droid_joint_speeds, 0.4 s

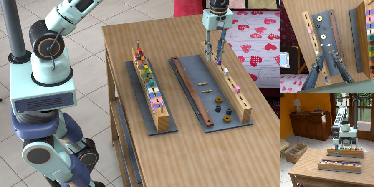R joints -6 45 -10 68 5 68 -93, 641 -9 187, -1 -4 -100, -100 -1 1, 30. Torso joints 387. Base. Camera 57 -1341 1169, 17 76 -63, 97 -23 -1

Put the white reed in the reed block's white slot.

[0.12, 0.56, 0.06, -0.73, 0.10, 0.16, -0.04, 0.78, -0.003, 0.000, 0.000, 0.000]
